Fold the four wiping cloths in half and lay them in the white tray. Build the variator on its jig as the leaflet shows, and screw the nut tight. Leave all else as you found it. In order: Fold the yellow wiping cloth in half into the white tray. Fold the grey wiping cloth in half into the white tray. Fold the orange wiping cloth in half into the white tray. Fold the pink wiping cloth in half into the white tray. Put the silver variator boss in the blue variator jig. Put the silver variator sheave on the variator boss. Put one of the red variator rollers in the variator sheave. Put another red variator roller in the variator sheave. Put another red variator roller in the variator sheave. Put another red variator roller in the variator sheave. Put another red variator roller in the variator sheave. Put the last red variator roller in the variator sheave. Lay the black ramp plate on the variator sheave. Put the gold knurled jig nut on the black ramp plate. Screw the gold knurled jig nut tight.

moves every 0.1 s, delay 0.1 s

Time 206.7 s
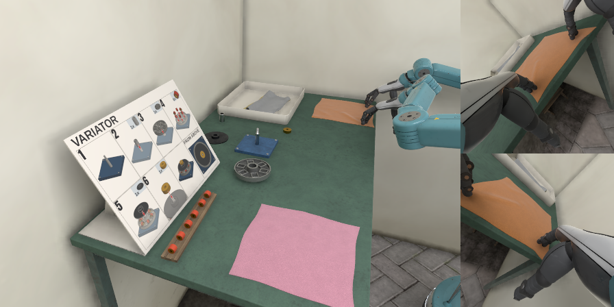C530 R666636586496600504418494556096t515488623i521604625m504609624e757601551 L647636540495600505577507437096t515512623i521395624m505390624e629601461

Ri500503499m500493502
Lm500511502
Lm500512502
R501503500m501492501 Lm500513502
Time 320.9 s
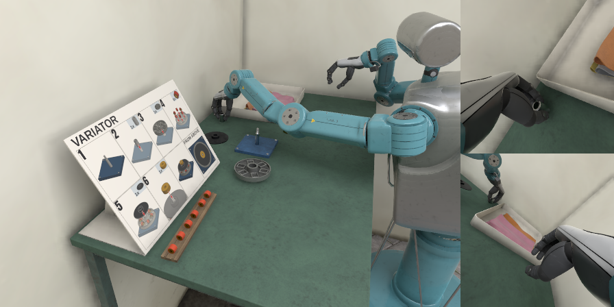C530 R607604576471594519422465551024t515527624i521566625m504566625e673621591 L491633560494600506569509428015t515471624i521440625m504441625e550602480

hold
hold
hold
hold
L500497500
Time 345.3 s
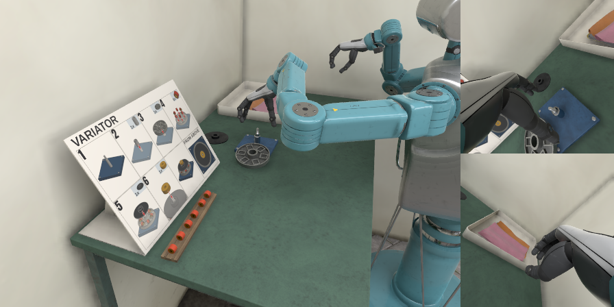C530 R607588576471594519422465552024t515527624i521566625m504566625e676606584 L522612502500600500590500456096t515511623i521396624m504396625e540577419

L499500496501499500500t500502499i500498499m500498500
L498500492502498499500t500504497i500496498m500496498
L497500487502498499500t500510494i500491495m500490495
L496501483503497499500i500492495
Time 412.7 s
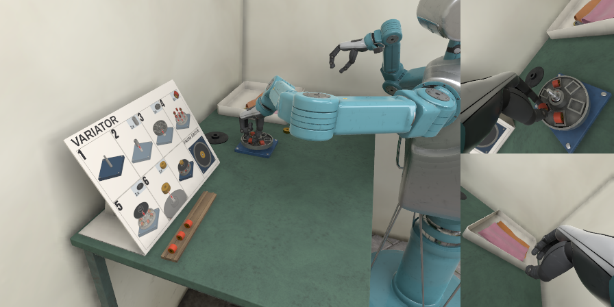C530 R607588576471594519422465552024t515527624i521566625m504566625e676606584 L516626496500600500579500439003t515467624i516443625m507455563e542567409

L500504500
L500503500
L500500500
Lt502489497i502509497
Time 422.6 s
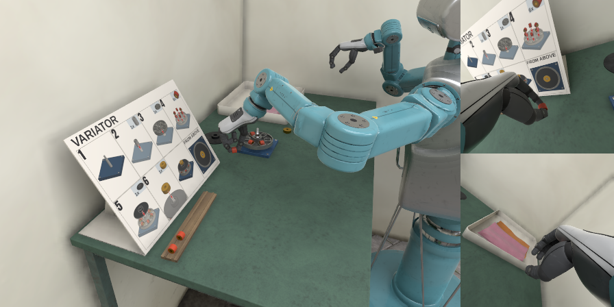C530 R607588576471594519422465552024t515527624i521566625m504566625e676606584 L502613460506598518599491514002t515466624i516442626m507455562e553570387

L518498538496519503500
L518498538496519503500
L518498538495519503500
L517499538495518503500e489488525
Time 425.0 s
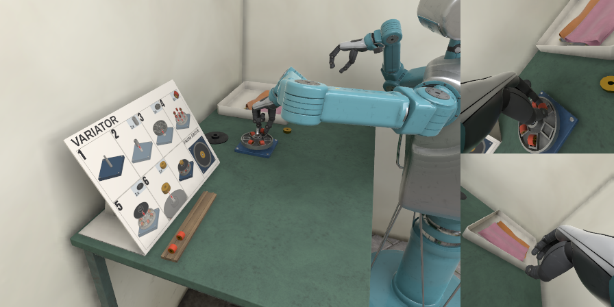C530 R607588576471594519422465552024t515527624i521566625m504566625e676606584 L528624511500600500579500438002t516466624i516442626m507455562e540565423

hold
hold
L500502499
L500503499
L500504500
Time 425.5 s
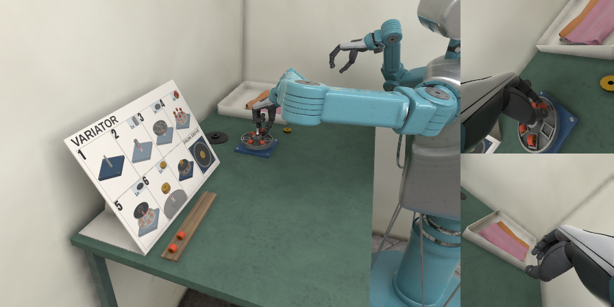C530 R607588576471594519422465552024t515527624i521566625m504566625e676606584 L528624511500600500579500438002t516466624i516442626m507455562e540565423

L500503500
L500503500
L500503500
L500504500
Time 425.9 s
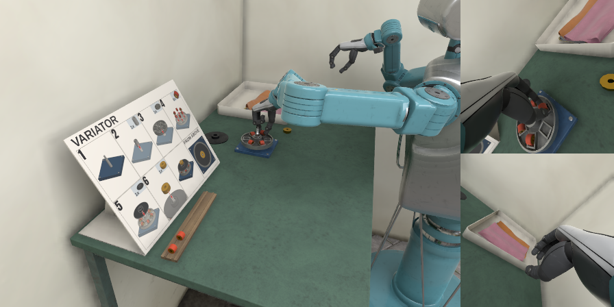C530 R607588576471594519422465552024t515527624i521566625m504566625e676606584 L528626511500600500579500438002t516466624i516442626m507455562e540566423

L500504500
L500503500
L500503500t503489497i501511496
L500500500
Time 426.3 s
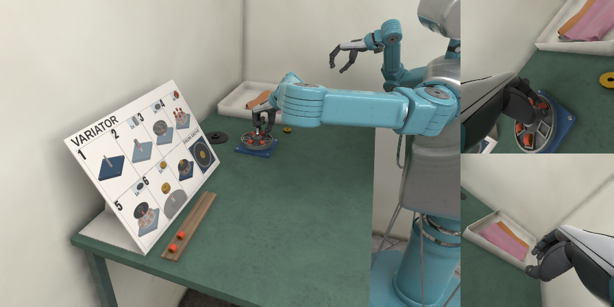C530 R607588576471594519422465552024t515527624i521566625m504566625e676606584 L528627511500600500579500438002t516466624i516443626m507455562e540566423

hold
hold
hold
hold
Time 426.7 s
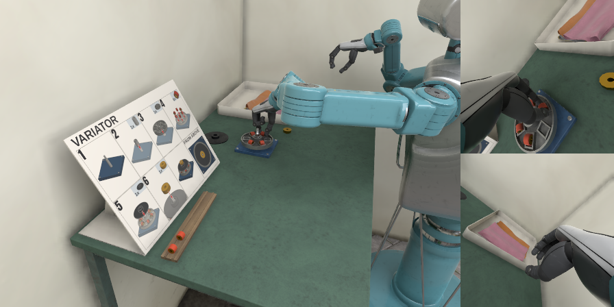C530 R607588576471594519422465552024t515527624i521566625m504566625e676606584 L528627511500600500579500438003t518467625i516443626m507455562e540566423

hold
Lt500494498i501505498
Lt499500500i500501500
Lt500501500i500499500
Lt500502500i500498500
Lt501502500i500498500
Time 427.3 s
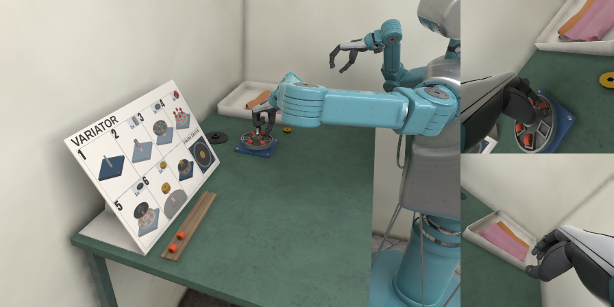C530 R607588576471594519422465552024t515527624i521566625m504566625e676606584 L528627511500600500579500438005t517468625i516442626m507455562e540566423

Lt500503500i499497500
Lt499505500i499493500m500501504
Lt498502500i499494500
Li500496500m500501508
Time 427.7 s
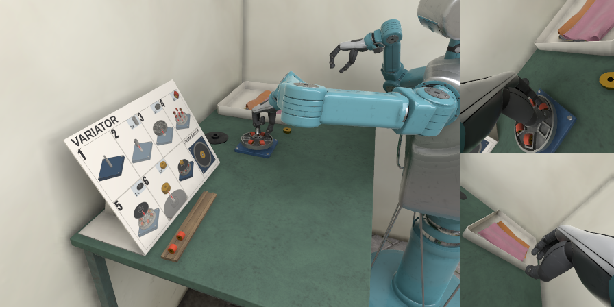C530 R607588576471594519422465552024t515527624i521566625m504566625e676606584 L528627511500600500579500438009t517471625i515438626m507455563e540566423

Lm500500505
L500497500
L500493500m500500502
L500488500m500500502
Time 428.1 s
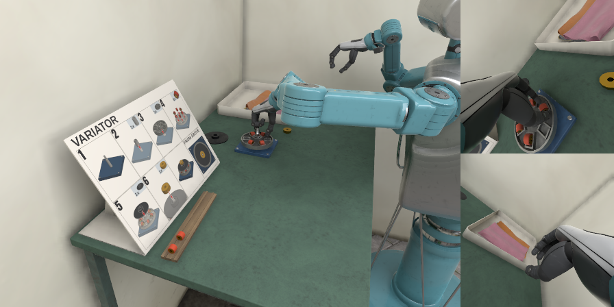C530 R607588576471594519422465552024t515527624i521566625m504566625e676606584 L528627511500600500579500438012t516472625i515434626m507456570e540566423

L500482500
L500479500m499500502
L500479499m499500502
L498482495500499500500
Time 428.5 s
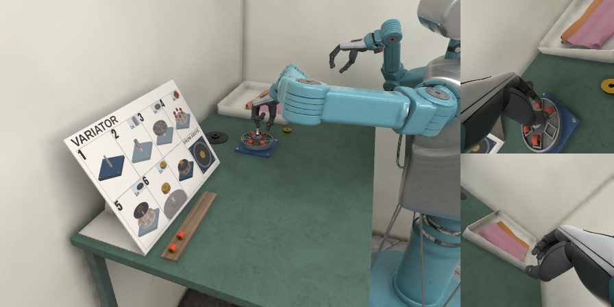C530 R607588576471594519422465552024t515527624i521566625m504566625e676606584 L528620511500600500579500438012t516472625i515434626m507456572e540564423

L494486487500497500500m500500502
L490490479500495500500
L488494473500493500500e505497478
L487496471500492500500e505500478
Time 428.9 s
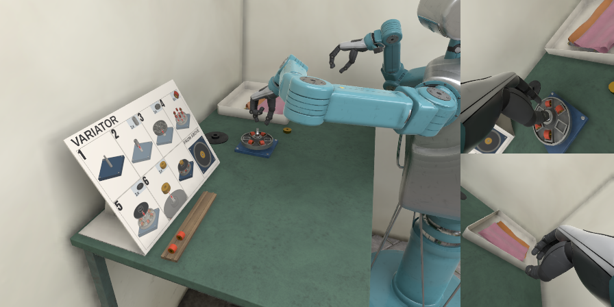C530 R607588576471594519422465552024t515527624i521566625m504566625e676606584 L525613506500600500581500441012t516472625i515434626m506457574e541562418

L487498471500491499500e505503479
L486502471500489498500e506504477
L485500469502488499500e507505478
L486501467503486499500e508506477
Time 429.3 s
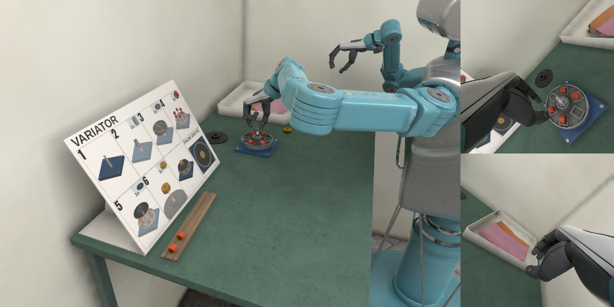C530 R607588576471594519422465552024t515527624i521566625m504566625e676606584 L519613494501600501588499453012t516472625i515434626m506457574e543563408

L484503468503485497500
L484501467503484497500
L485501465504484497500
L484502465504483497500
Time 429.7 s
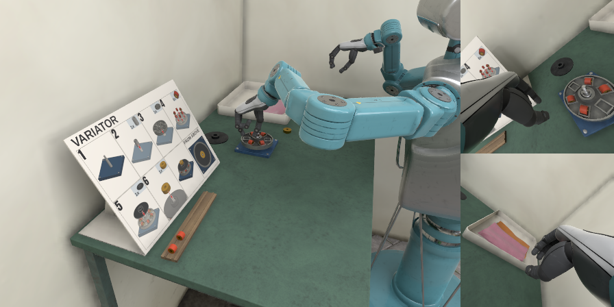C530 R607588576471594519422465552024t515527624i521566625m504566625e676606584 L513613480504600506596498473012t516472625i515434626m506457574e547566397

L483503464504482497500
L484503464504482497500
L484503464504482498500
L484503465503482498500
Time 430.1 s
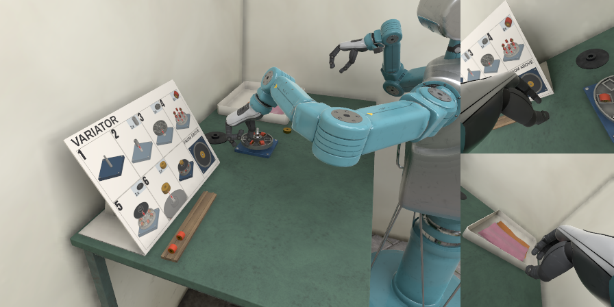C530 R607588576471594519422465552024t515527624i521566625m504566625e676606584 L506614465506599514600494499012t516472625i515434626m506457574e552569388

L484503465502482497500
L485503466502483497500
L485503467501483498500
L485503467500483499500
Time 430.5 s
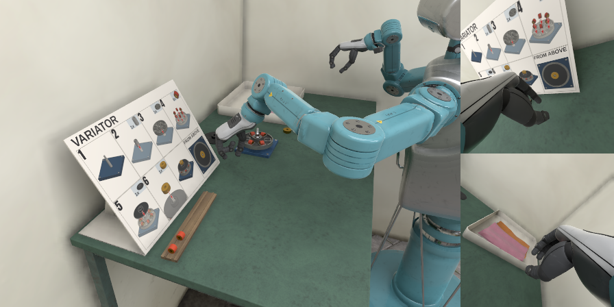C530 R607588576471594519422465552024t515527624i521566625m504566625e676606584 L499615450505598519596490524012t516472625i515434626m506457574e556572382

L485503467499483499500
L485503466499482499500
L484503466498481499500
L484504466497481499500
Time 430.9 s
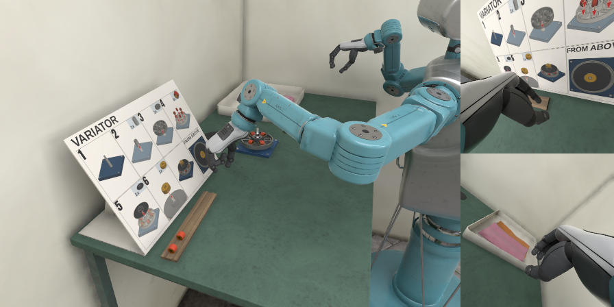C530 R607588576471594519422465552024t515527624i521566625m504566625e676606584 L492616436502598520587488548012t516472625i515434626m506457574e557573380

L484504466496481499500
L484504466496481499500
L485505467496482499500
L485506468496482500500
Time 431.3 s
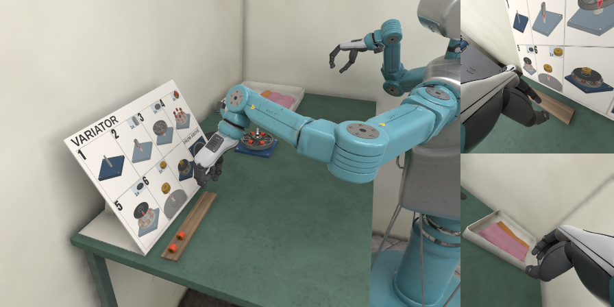C530 R607588576471594519422465552024t515527624i521566625m504566625e676606584 L484618421499599516569489571012t516472625i515434626m506457574e556573381

L485505469495483500500
L486506470495485499500e492495509
L487506472496487499500
L488506474496488500500
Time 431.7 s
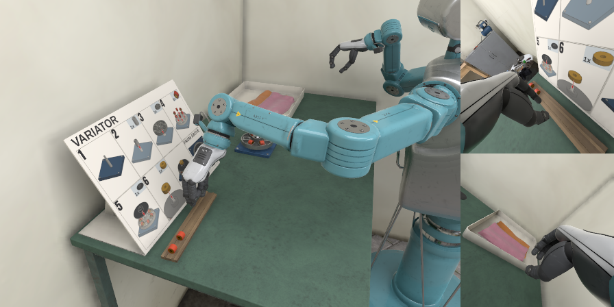C530 R607588576471594519422465552024t515527624i521566625m504566625e676606584 L478621408497600509549493587012t516472625i515434626m506457574e554572385

L489508476496491499500
L489508478496493498500
L490508479497494498500
L491509482497496498500
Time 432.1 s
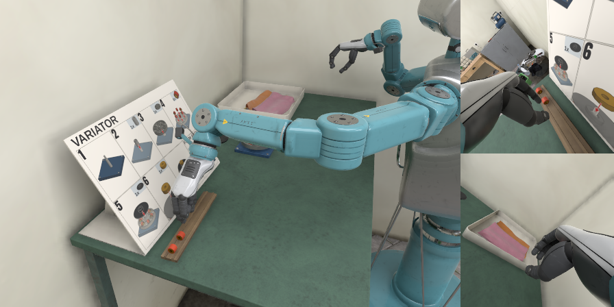C530 R607588576471594519422465552024t515527624i521566625m504566625e677606584 L473624397498600504536497593012t516472625i515434626m506457574e550571390

L494510487497497499500
L496511493
L498512497
L500511500500500500500
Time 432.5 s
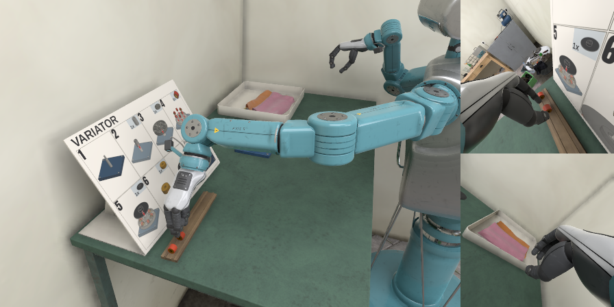C530 R607588576471594519422465552024t515527624i521566625m504566625e677606584 L470628391500600500532500595012t516472625i515434626m506457574e548572394

L500509501
L500506501
hold
hold
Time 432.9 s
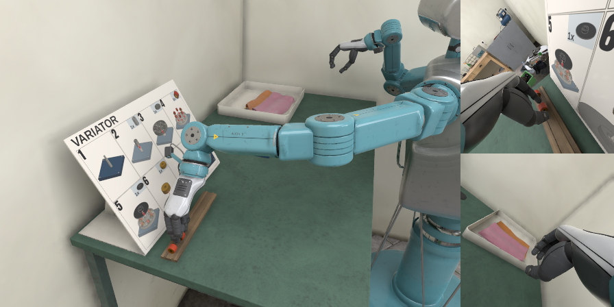C530 R607588576471594519422465552024t515527624i521566625m504566625e677606584 L470632391500600500532500595012t516472625i515434626m506457574e548573395

hold
Lt499494500i500507500
hold
Lt500494500i501507500
Lt500494500i501508500
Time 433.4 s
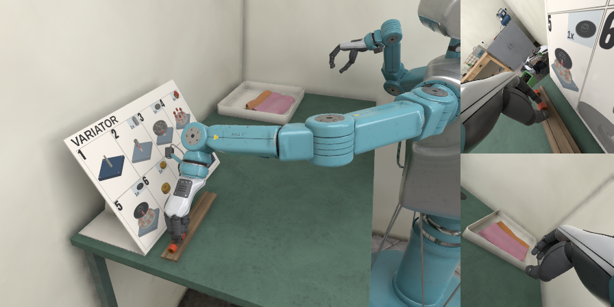C530 R607588576471594519422465552024t515527624i521566625m504566625e677606584 L470632391500600500532500595006t515468625i515438626m506457574e548573394

Lt500498499i500504499
Lt501494498i501507497m500500499
Lt501490496i502510495m500500497
Lt501488496i502511496
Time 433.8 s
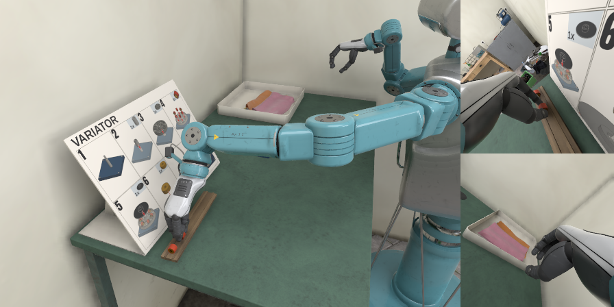C530 R607588576471594519422465552024t515527624i521566625m504566625e677606584 L470632391500600500532500595003t515467625i516442626m506456574e548573394

Lm500500497
Lm500500497
L500497500m500500497
L500492500
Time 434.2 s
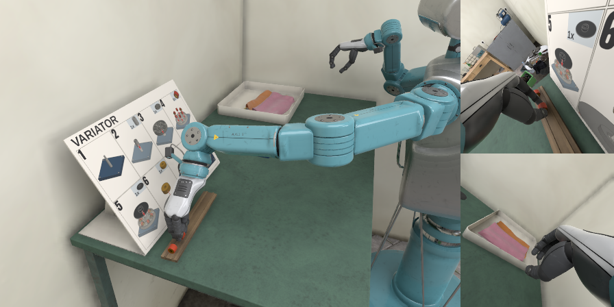C530 R607588576471594519422465552024t515527624i521566625m504566625e677606584 L470632391500600500532500595002t515466624i516442626m506456571e548573394

L501487502500502500500m500500497
L502485507501504501500
L505485514503509502500
L509486521504514503500m500500497
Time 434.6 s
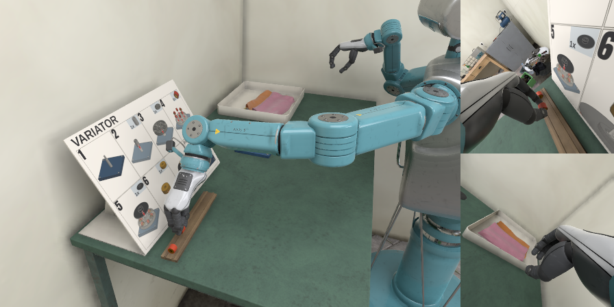C530 R607588576471594519422465552024t515527624i521566625m504566625e677606584 L470627392499600501534499594002t515466624i516442626m506456567e549572393

L510489525504517503500
L509492524502517501500
L508495522501516500500t502490497m500499498
L507496521500516500500
